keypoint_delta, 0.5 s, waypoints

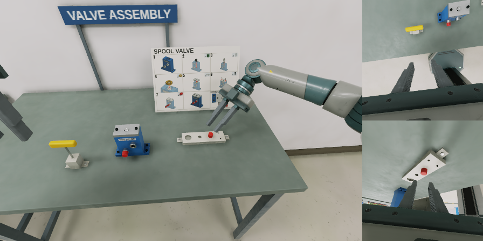R 128 482 475, -58 71 -39, 57 1 -82, 33. L -356 261 234, 0 100 0, 100 0 8, 48. Camera 558, 0 69 73, 100 0 0

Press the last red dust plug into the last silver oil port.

R501507501499500500499499500 L500500499499499500499500500
